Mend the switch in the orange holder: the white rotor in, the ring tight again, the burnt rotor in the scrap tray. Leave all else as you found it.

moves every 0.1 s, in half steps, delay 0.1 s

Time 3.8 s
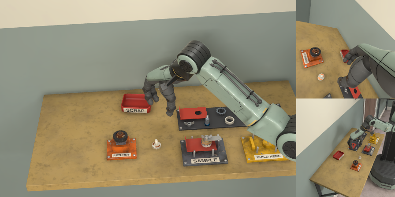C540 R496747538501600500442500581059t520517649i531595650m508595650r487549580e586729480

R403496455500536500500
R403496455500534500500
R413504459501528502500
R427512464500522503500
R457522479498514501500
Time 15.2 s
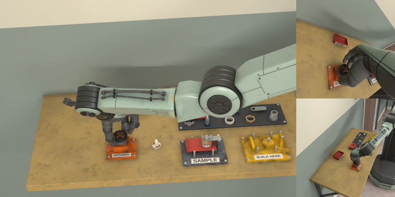C540 R466763525500600500558500582051t520521649i531591650m508591650r487548580e534688479

hold
Rt500501500m500499500
Rt500504500i500496500m500496500
R500500500500498500500t500508500i500493500m500492500
R500500500500494500500t500510500i500490500m500490500
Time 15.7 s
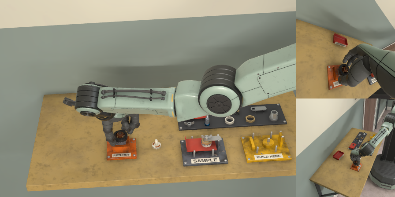C540 R466763525500600500557500582047t520523649i531589650m508589650r487548580e534687479

R500500500500480500500t499500500i500497500m501500500
R500502500500468500500t500503499i499501500m500501499r500500499
R500502500501464502500t500509498i499500499m500499498r500500496
R502500499501462502500t501512497i499497499m500495498
R503500500500456500500r500500496
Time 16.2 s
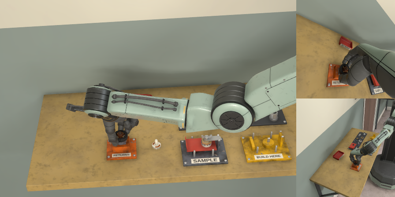C540 R466763525500600500533500595039t520527648i530585650m508585649r487549576e544702477

R501500502500446500500t500512498i500494499m500493499r500500497
R501498502501438502500t499511498r500500497
R503500500501432502500r500500497
R501500502500428500500r500501497
R501500502500428500500i499496499m500495498r500501497
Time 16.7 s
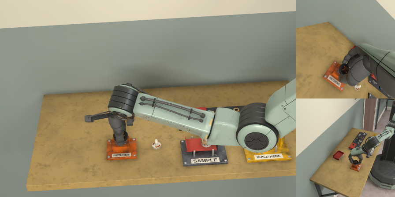C540 R466763525500600500481500598037t521527648i531583649m508584650r487549572e558714475

R501500502500430503500
R501500502500432503500t498512498r500501497
R501500502500434500500
R501500502500434500500
R501500502498434501500r499502499
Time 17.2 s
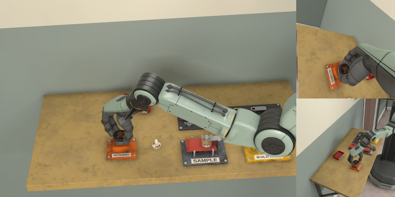C540 R466763525501600500425500566037t521527648i530584649m508584649r487550568e570722478

R500500503498436501500
R500500503498438501500
R500498503498438501500
R500500503498436501500
R500498503498434501500
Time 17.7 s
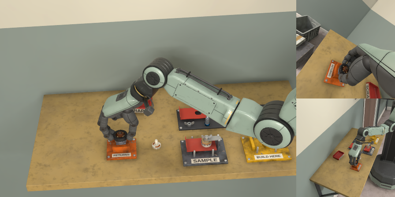C540 R466763525501600501400501506037t521528649i530584649m508584649r486552567e571720487

R500498503498434501500
R500500503498432501500
R498498501498430501500
R498498501500434500500
R498498501499438498500
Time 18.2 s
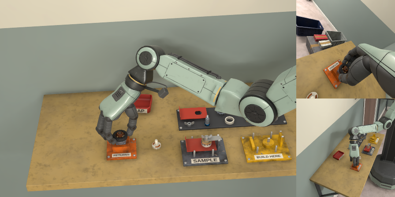C540 R467763525500600501416500445037t521528649i530584649m508584649r486552567e561709499

R498498501497444500500
R498498501497458500500t497511498
R498498501500472500500
R500498500500480500500
R500500500500482500500
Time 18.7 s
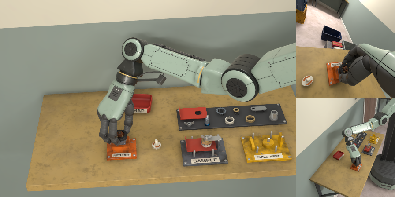C540 R467763525500600500441500419037t520528649i530584649m508584649r486552567e552696506

R498500501500480500500
R498500501500480500500
R498500501499482498500
R497500500499482498500
R497500500500482500500
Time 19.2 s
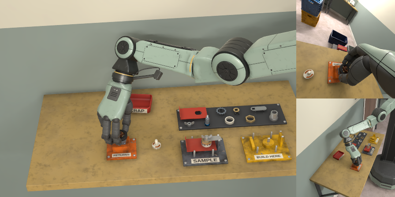C540 R467763525500600499457500410037t520528649i530584649m508584649r486552567e545684510

R500498500500488500500
hold
R499500498502498499500
hold
R500500500500500500500
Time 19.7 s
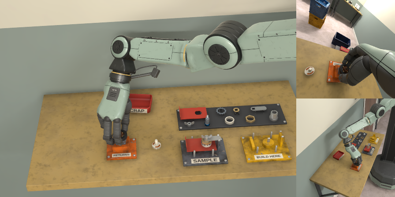C540 R467763525500600500462500408037t520528649i530584649m508585649r486552567e541676511

Rt499509498i500497500m500495499
Rt500503500i500499500m500498500
Rt500499500i499500500m500501500
R499500498500502500500i500501500
R500500500500506500500t500499500
R500500500500512500500t500499500i500501500m500501500
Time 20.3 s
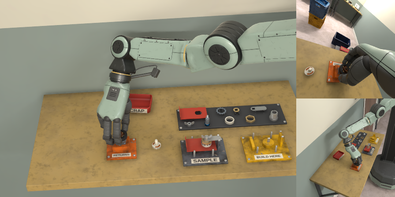C540 R466762525500600500461500408041t520526649i530585650m508586650r486552567e543680510

R500500500500520500500t500498500i500503500m500503500
R500500500500524500500t500496500i500505500m500505500
R502502499500524500500m500503500
R500502500500524500500i500502500m500502500r500498505
R500502500500524500500r501497508
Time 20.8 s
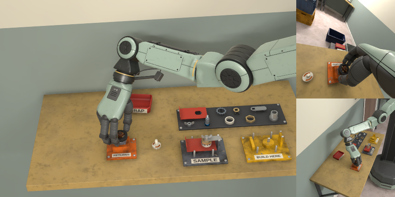C540 R466763525500600500443500418049t520522649i531590650m508590650r486552567e551695506

R500500500500526500500r501497508
R502500499500536500500r500499506
R502500499501548502500r500499505
R502500499501556502500
R500500500500562500500
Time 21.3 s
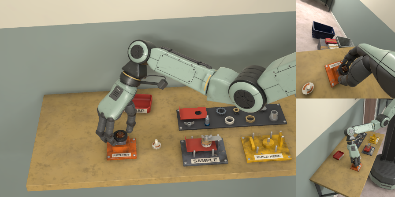C540 R466763525500600500421500439050t520522649i531590650m508591650r486549578e559706501

R499502498500566500500
R499502498500568500500
R500500500500568500500
R500500500500566500500
R500500500502564499500
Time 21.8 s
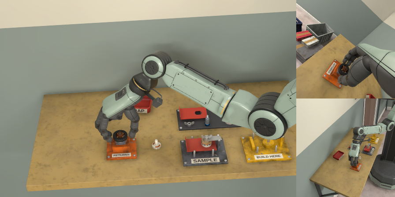C540 R466762525500600499400500503050t520522649i531590650m508591650r487548579e571720487

R499500498502562499500
R499502498503562500500
R500502497502562499500
R499502498502564499500
R498500501502564499500
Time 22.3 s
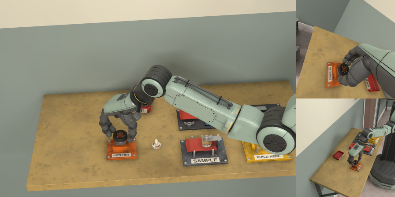C540 R467762525500600500419500559050t520522649i531590650m508591650r487548579e572722479

R500502500502566499500
R500502500499566498500
R499502498499568498500
R499500498500570497500i500501500
R499500498500572497500
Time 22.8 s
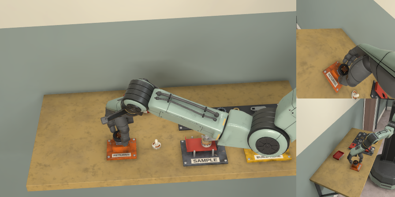C540 R466763525499600499464500593050t520522649i531590650m508591650r487548579e564719476

R500500500500570497500
R500498500500568497500
R500498500500562497500
R500498500500548497500
R500500500499538498500
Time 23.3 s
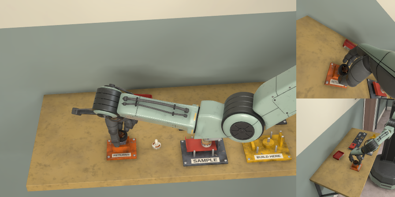C540 R466763525499600500528500596050t520522649i531591650m508591650r487548579e547704476

R500500500500536500500
R500498500500536500500
R500498500499524498500
R500498500499510498500
hold
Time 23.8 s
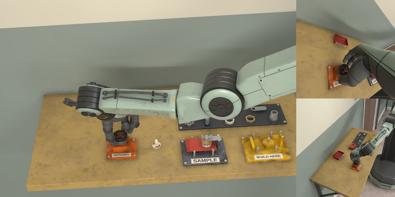C540 R466763525500600500557500582050t520522649i531591650m508591650r487548579e535688479

hold
Rt500501500
R500500500500498500500t500505500i500496500m500496500
R500500500500496500500t500508500i500493500m500492500
R500500500500494500500t500510500i500490500m500490500
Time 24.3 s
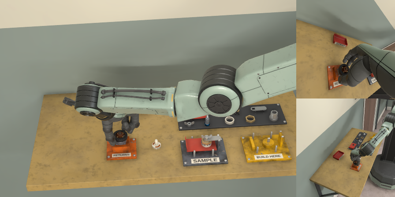C540 R466762525500600500558500582048t520523649i531591650m508590650r487548579e534688479

R500500500500482500500t499500500m500497500
R502502499500468500500t500504499i500501500m500501499
R502502499500462500500t500509497i499501499m500499498r500500497
R500502500500460500500t501514497i499499499m500497498r500500496
R501500502501454502500m500496499
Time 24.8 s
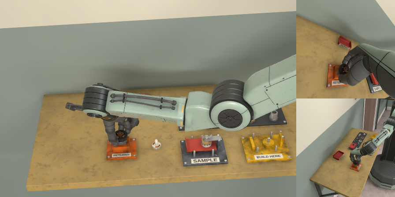C540 R466763525501600500536500593039t520527648i530585650m508585649r487548578e544702477

R502498503501444502500t500512498i500495499m500494499r500500496
R502498503500438500500
R501500502500432500500t499511498r500500497
R501500502501428502500r500501497
R501500502501428502500
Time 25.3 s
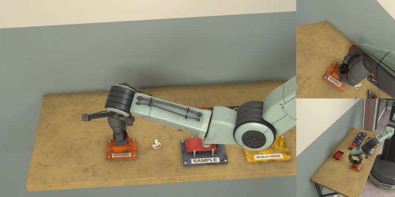C540 R466763525501600500486500599038t521528648i531584649m508585649r487548573e558714476

R501500502500430503500t499512498r500501497
R501500502498432501500
R500500503500432500500r500501498
R500500503501434502500
R501500502500436503500
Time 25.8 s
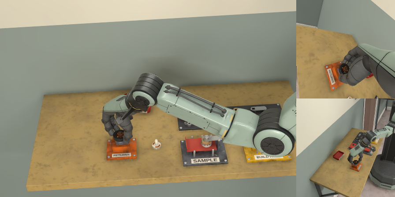C540 R466763525501600500424501565038t520528649i531584649m508585649r487550569e571722479

R501500502498434501500r500502499
R500500503498434501500
R500498503498434501500
R498500501498434501500
R498500501498436501500
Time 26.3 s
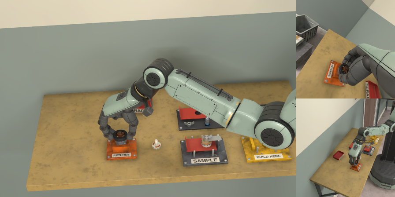C540 R467762525500600501400500509037t520528649i531584649m508585649r487552568e571720488

R500500503498434501500
R498500501498430501500
R498498501500430500500
R498498501499436498500
R498498501497440500500
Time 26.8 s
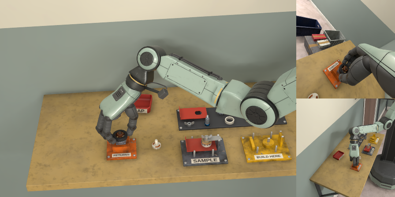C540 R467762525500600501412500453037t520528649i531584649m508585649r487552568e563712497

R498498501498446501500
R500498500500460500500
R500498500500474500500
R500500500499478498500
R498500501499480498500
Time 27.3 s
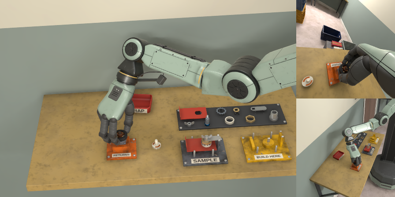C540 R467762525500600500440500420037t520528649i531584649m508585650r487552568e551696506

R498498501500480500500
R500498500500480500500
R499500498500482500500
R497500500500482500500
R500498500500484500500
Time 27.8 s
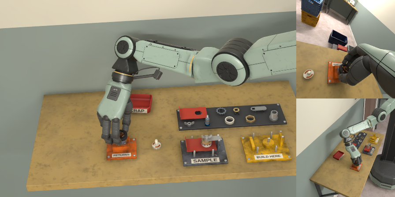C540 R467762525500600500455500411037t520528649i531584649m508585650r487552568e546686509

R500498500500490500500
hold
hold
hold
Rt499507499i500497500m500496499
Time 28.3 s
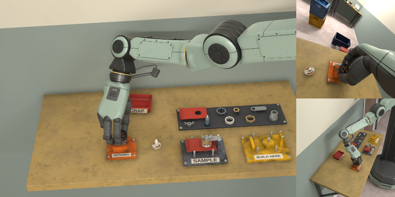C540 R467762525500600500462500408037t520528649i531584649m508585650r487552568e541676512

R500500500500502500500t500501500i500499500m500499500
Rt500499500i500501500m500501500
R500500500500504500500
R500500500500514500500t500499500i500501500m500501500
R500500500500522500500i500501500m500501500
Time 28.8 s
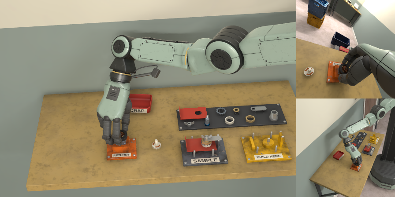C540 R466762525500600500457500410041t520526649i531586650m508586650r487552568e545684510

R502502499500524500500t500496500i500505500m500504500
R502500499500524500500
R502502499500524500500t500496500i500503500r500499502
R500500500500524500500r500498506
R500500500500526500500t499499500r500499506
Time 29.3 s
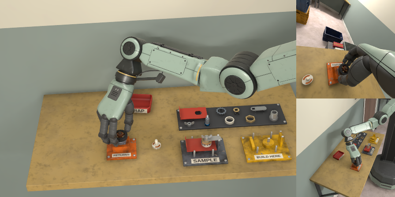C540 R466762525500600500439500421049t520522649i531591650m508590650r487551569e552696506

R500500500500538500500r500499507
R502502499500550500500r500499506
R500500497500556500500r500498505
R499500498500562500500
R500502500500568500500
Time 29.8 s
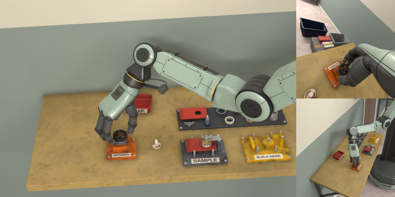C540 R466762525500600500408500460050t519522649i531590650m508590650r487548579e564712496

R500502500500568500500r500500501
R500500500503566500500
R500500497503564500500
R500500497500564500500
R500500500500564500500
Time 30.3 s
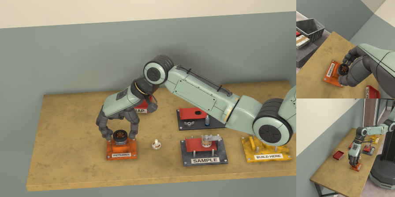C540 R467762525500600500401500516050t519522649i531590650m508590650r487548580e572721487

R498502501502564499500
R500502500502564499500
R499500498502564499500
R499502498500566497500
R500502500500568497500
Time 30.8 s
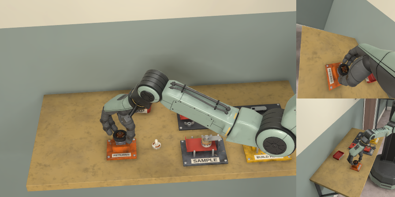C540 R467762525499600499429500570050t519522649i531590650m508590650r487548580e572723479

R500502500502566499500
R499500498500568497500
R499500498500574497500
R498500501500574497500
R500500500500570497500
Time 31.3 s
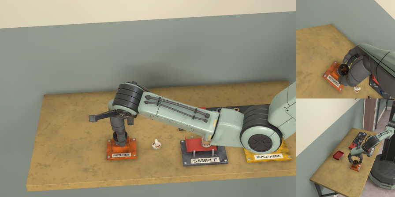C540 R466762525499600500488500599050t519522649i531590650m508590650r487548580e560716476

R499498498500568497500
R500500500500558497500
R500498500499544498500
R502500499499538498500
R502498499499536498500
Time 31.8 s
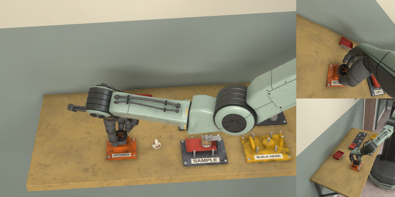C540 R466762525499600500540500591050t519522649i531590650m508590650r487548580e543700477

R500498500499534498500
R500498500500520500500
R500498500500506500500
hold
hold
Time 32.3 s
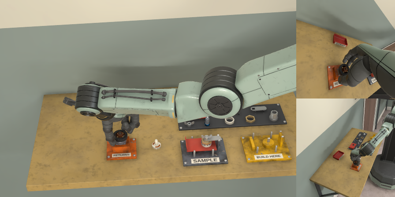C540 R466762525500600500558500582050t519522649i531590650m508590650r487548580e535688479

Rt500502500i500499500m500498500
Rt500506500i500496500m500495500
R500500500500498500500t500509500i500492500m500491500
R500500500500494500500t500511500i500490501m500490500
R500500500500480500500t500499500i500494501m500499500
R500500500500466500500t500505499i499502500m500499499r500500499
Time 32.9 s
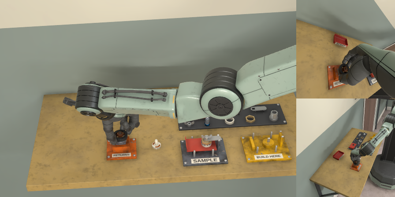C540 R466762525500600500556500583039t519526649i531584650m508584651r487548580e535689479

R500502500500462500500t501510498i499500499m500497498r500500496
R500502500500462500500t501515497i499499499m499495498
R501500502500456500500t500512497i500497499r500500496
R501500502501444502500t500512497i500496499m500494498r500500497
R503500500501438502500r500500497
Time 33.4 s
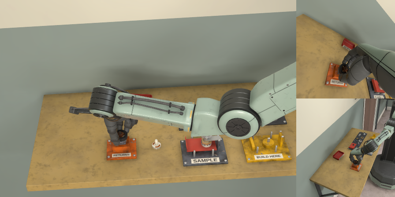C540 R466762525501600500523500597037t520528649i530584650m508585650r487549576e547705476

R503500500500432500500t499511498r500500497
R501500502500428500500r500501497
R498500501500428503500
R500500500500430503500r500501497
R501498502498432501500
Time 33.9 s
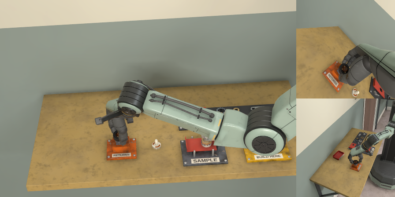C540 R466762525501600500460500591037t520528649i531584650m508584650r487549571e564719476

R500498503498434501500
R498500501500436503500r500501498
R500500500500436503500
R500498500498436501500
R498498501498434501500
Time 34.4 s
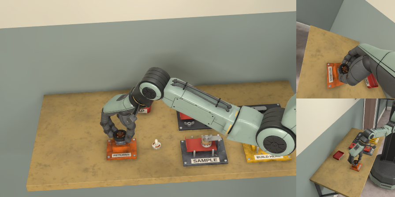C540 R467762525500600501414500550037t520528649i531584650m508584650r487551568e573723481

R498498501498434501500
R501498502497436500500
R500498503497436500500
R498498501498434501500
R500498500498430501500t498511497r500501500
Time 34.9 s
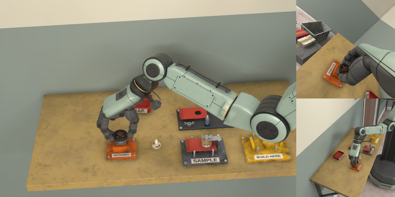C540 R467762525500600501400500491037t521528649i531584650m508585650r487551568e570718490

R500498500499430498500
R498498501499434498500
R498498501497438500500
R500498500497446500500
R500498500499462498500
